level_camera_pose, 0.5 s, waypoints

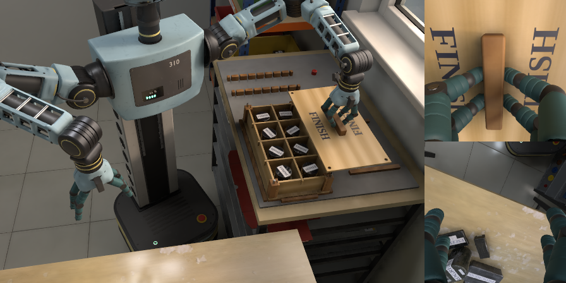R -262 774 535, 0 100 0, 85 0 53, 112, tips 19 -66 131, 19 66 131, -19 66 131, -19 -66 131. L 422 822 890, 1 100 0, 99 -1 16, 15, tips 18 14 130, 19 -17 130, -19 -17 130, -19 14 130. Base. Camera 980, 1 72 69, 100 -2 0
R435693384500600500585500553112t500500500i500500500m500500500r500500500 L605706472501600500599499516015t500500500i500500500m500500500r500500500 B500500500

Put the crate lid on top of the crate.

L572705467500600500599500516000t500474485i500541471m500541471r500461472
